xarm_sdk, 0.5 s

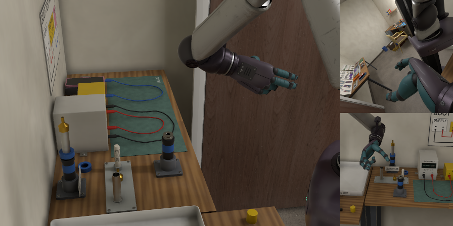R 304 -223 349, -31 -88 -37, -92 38 -12, 80, tips 15 -1 124, 24 92 125, 6 96 125, -10 40 67, -21 39 60. Camera 114 806 779, 38 -79 -48, -90 -44 1
arm.set_servo_cartesian([304.2, -223.0, 348.5, -161.1, -67.3, -129.8])
arm.set_gripper_position(709)
arm.move_thumb(15.0, -1.5, 124.2)
arm.move_index(23.6, 91.5, 125.4)
arm.move_middle(6.0, 95.7, 125.3)
arm.move_ring(-10.2, 39.9, 66.6)
arm.move_little(-21.3, 38.6, 60.4)

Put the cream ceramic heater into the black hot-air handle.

arm.set_servo_cartesian([386.0, -193.1, 306.7, -123.4, -45.9, -168.6])
arm.set_gripper_position(337)
arm.move_thumb(15.0, 21.5, 124.3)
arm.move_index(23.5, 70.6, 125.4)
arm.move_middle(6.0, 73.1, 125.4)
arm.move_ring(-10.4, 40.1, 67.1)
arm.move_little(-20.9, 38.6, 60.1)
